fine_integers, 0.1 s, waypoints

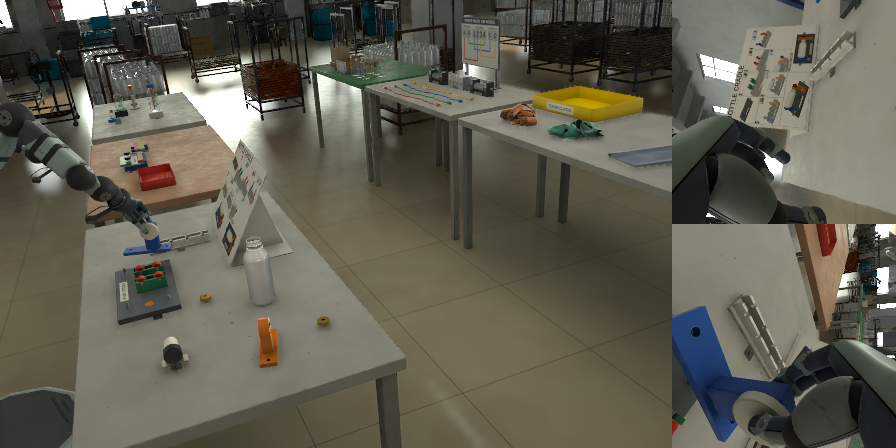R 505 -371 157, 37 -26 -89, 53 85 -3, 24, tips 15 21 106, 17 58 106, 3 57 107, -8 34 56. L 524 156 173, 47 -5 -88, -43 86 -28, 30, tips 13 -10 105, 13 -68 105, 5 -36 62, -8 -34 55. Base. Camera -47 -1965 794, 57 72 -40, 75 -65 -10
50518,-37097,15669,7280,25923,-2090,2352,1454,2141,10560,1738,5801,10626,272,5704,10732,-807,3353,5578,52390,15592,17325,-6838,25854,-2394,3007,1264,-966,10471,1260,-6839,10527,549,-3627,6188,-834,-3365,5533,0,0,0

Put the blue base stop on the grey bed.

48116,-35289,13669,4184,26521,-1479,944,1458,4561,9782,1777,4795,10350,344,4595,10343,-812,3349,5523,52418,15624,17306,-6842,25856,-2400,3097,1270,-956,10471,1262,-6848,10526,549,-3681,6137,-833,-3364,5544,-9,73,1
